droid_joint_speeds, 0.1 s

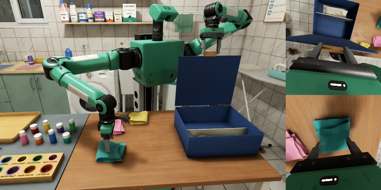R joints 87 88 -106 119 -99 74 -31, 413 -477 865, -1 0 -100, 90 -44 -1, 80. L joints 137 41 -95 121 -58 86 56, 411 118 1253, 21 -10 -97, -41 -91 0, 70. Torso joints 629. Base. Camera 1072 -630 1391, -82 42 -39, 45 89 0

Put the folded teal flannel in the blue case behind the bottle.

[-0.16, -0.08, -0.08, -0.11, -0.08, -0.21, 0.15, 0.27, 0.00, 0.00, 0.00, 0.00, 0.00, 0.00, 0.00, 0.41, 0.000, 0.000, 0.000, 0.00]
